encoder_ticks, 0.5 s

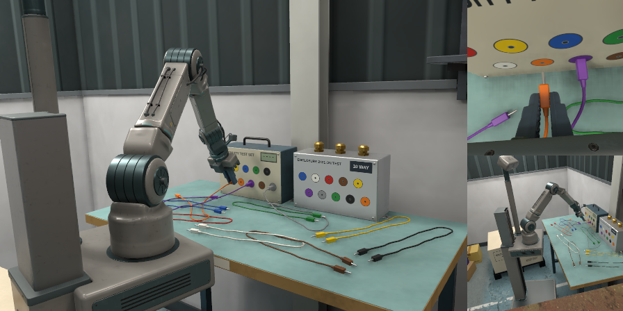R joints -32 42 6 95 -45 21 62, 614 345 80, 49 11 -87, 20 -98 -1, 11. Torso joints 572. Base. Camera -335 -818 450, 63 76 -18, 77 -64 -4
1687,2523,2112,3127,1541,2290,2758,11,572,0,0,2048

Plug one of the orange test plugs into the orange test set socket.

1683,2533,2105,3123,1537,2281,2763,0,572,0,0,2048
